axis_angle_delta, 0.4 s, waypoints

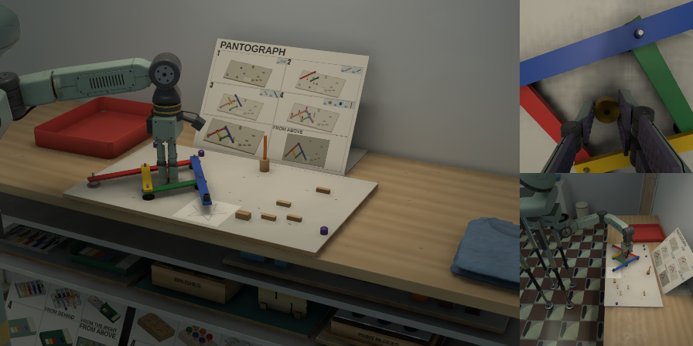R 723 -142 36, 0 0 -100, -97 -24 0, 26. Base. Camera -768 -976 753, 85 35 -39, 38 -92 0

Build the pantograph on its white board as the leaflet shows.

position: 0.0 0.0 1.5; rotation: -0.64 -0.62 0.45 0.1; gripper: 1.7
